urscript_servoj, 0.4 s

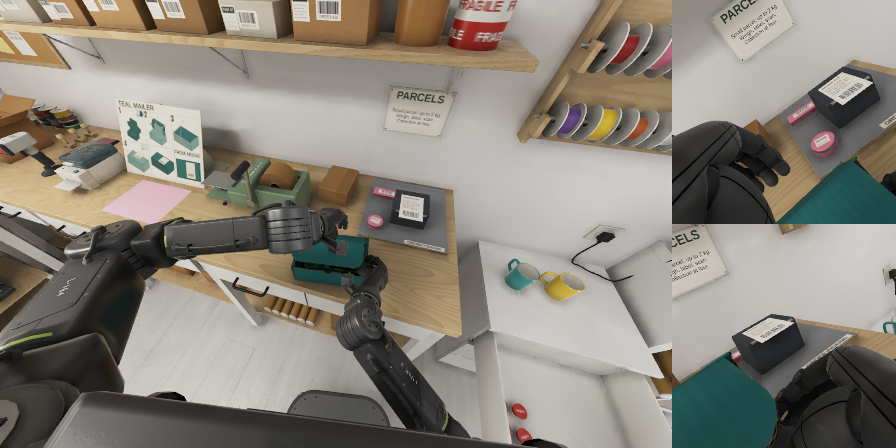R joints -4 7 -46 117 -56 -71 133, 455 -34 968, 79 41 -45, 46 -89 0, 1, tips 14 37 102, 18 51 105, 3 50 105, -11 45 102, -23 49 91. L joints 63 40 -75 132 31 -79 76, 454 33 1063, 12 -20 -97, -96 22 -16, 55, tips 13 -6 104, 17 -74 105, 3 -73 105, -11 -73 102, -22 -72 92. Torso joints 815. Base. Head 6 49. Camera 130 8 1483, 66 6 -75, 10 -100 0
servoj([-0.0684, 0.1293, -0.7969, 2.0501, -0.9780, -1.2421, 2.3159]) # right
rq_move(252) # right
set_thumb([0.014, 0.037, 0.102]) # right
set_index([0.018, 0.051, 0.105]) # right
set_middle([0.003, 0.050, 0.105]) # right
set_ring([-0.011, 0.045, 0.102]) # right
set_little([-0.023, 0.049, 0.091]) # right
servoj([1.1063, 0.7007, -1.3027, 2.3002, 0.5448, -1.3868, 1.3348]) # left
rq_move(80) # left
set_thumb([0.013, -0.006, 0.104]) # left
set_index([0.017, -0.074, 0.105]) # left
set_middle([0.003, -0.073, 0.105]) # left
set_ring([-0.011, -0.073, 0.102]) # left
set_little([-0.022, -0.072, 0.092]) # left
set_torso([0.815])
set_base([0.000, 0.000, 0.0000])
set_head([0.0980, 0.8506])

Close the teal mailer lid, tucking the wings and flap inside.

servoj([-0.0679, 0.1309, -0.7962, 2.0516, -0.9736, -1.2402, 2.3147]) # right
rq_move(255) # right
set_thumb([0.014, 0.038, 0.102]) # right
set_middle([0.003, 0.049, 0.105]) # right
set_little([-0.023, 0.048, 0.091]) # right
servoj([1.1741, 0.6515, -1.4215, 2.2540, 0.5368, -1.3583, 1.3480]) # left
rq_move(79) # left
set_thumb([0.012, -0.006, 0.104]) # left
set_ring([-0.011, -0.074, 0.102]) # left
set_little([-0.023, -0.075, 0.091]) # left
set_base([0.000, 0.000, -0.0003])
set_head([0.0970, 0.8500])
